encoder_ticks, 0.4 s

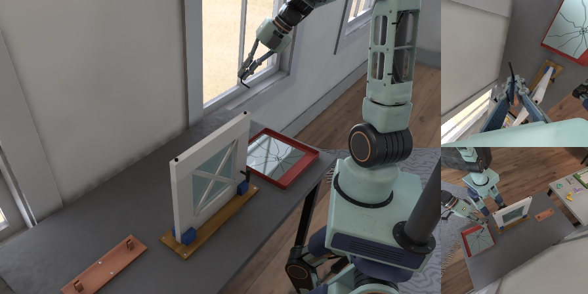R joints 55 11 4 107 37 56 2, 439 -289 419, 52 17 -84, -80 -23 -55, 5. Torso joints 383. Base. Camera 191 760 934, 23 -76 -61, -95 -31 2
2679,2171,2093,3263,2473,2683,2075,5,383,0,0,2048

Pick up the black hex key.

2800,2196,2090,3360,2737,2733,1750,2,383,0,0,2048
